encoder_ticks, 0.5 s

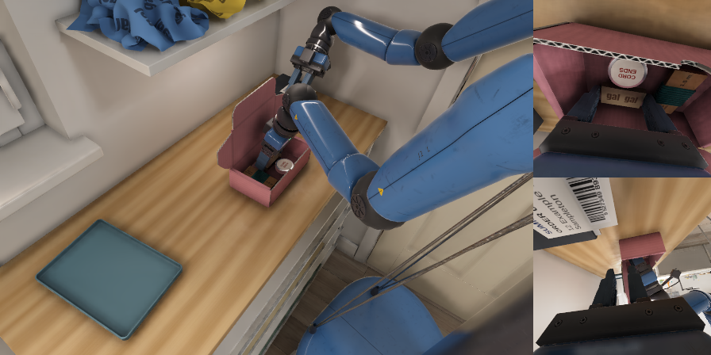R joints 5 37 49 47 -100 -104, 607 -103 130, -16 73 -66, -98 -21 0, 24. L joints -24 14 79 -10 -78 36, 546 48 21, 29 6 -96, -20 98 0, 75. Torso joints 738. Base. Camera 93 560 674, 45 -51 -73, -70 -71 6
2106,2474,2604,2577,908,865,24,1773,2204,2943,1933,1155,2463,75,738,0,0,2048

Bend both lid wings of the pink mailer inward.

2105,2473,2607,2577,907,866,23,1784,2184,3096,1940,1040,2407,35,738,0,0,2048
